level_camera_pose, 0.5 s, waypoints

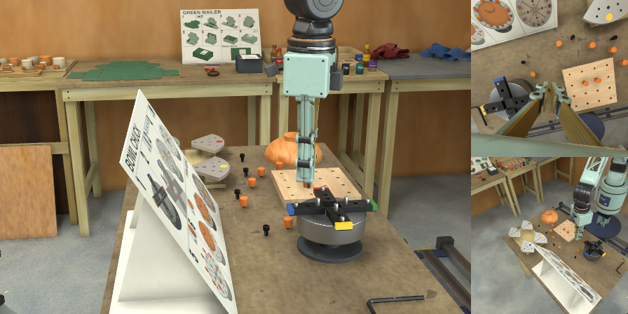R 138 401 1041, -1 100 0, 28 0 96, 6. Base. Camera 507, 0 34 94, 100 1 0
R534600510499600500528500596006 B500500500

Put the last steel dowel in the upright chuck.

R539587489500600500528500596000
